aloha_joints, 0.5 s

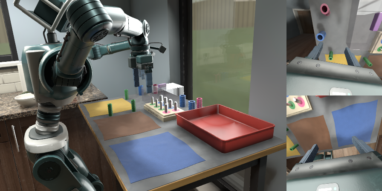R joints -11 119 30 130 -58 83 -131, 308 -280 208, 0 0 -100, 0 -100 0, 110. L joints 93 43 -83 83 91 -99 28, 530 254 138, 0 0 -100, -20 -98 0, 71. Torso joints 416. Base. Camera -12 -1052 406, 37 89 -27, 91 -40 -6
[1.618, 0.759, -1.452, 1.450, 1.583, -1.722, 0.488, 0.64, -0.193, 2.084, 0.516, 2.272, -1.005, 1.453, -2.290, 1.00, 0.416, 0.000, 0.000, 0.000]

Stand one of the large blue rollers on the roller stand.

[1.550, 0.828, -1.503, 1.342, 1.536, -1.615, 0.248, 0.60, -0.192, 2.085, 0.517, 2.270, -1.003, 1.455, -2.291, 1.00, 0.415, 0.000, 0.000, 0.000]
